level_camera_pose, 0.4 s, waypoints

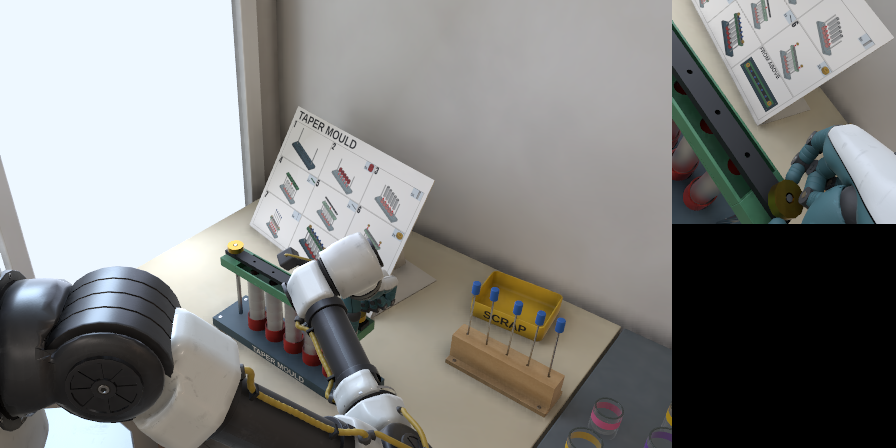R 49 782 864, 1 100 -1, 29 1 96, 17, tips 17 24 107, 18 69 107, 7 43 73, -10 41 64, -22 40 58. Base. Camera 1729, 1 56 83, 100 -1 0
R512695466501600499529501596017t500500500i500500500m500500500r500500500l500500500 B500500500

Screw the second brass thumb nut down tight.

R512695466500600499460501592018i500499500r500500501l500500501
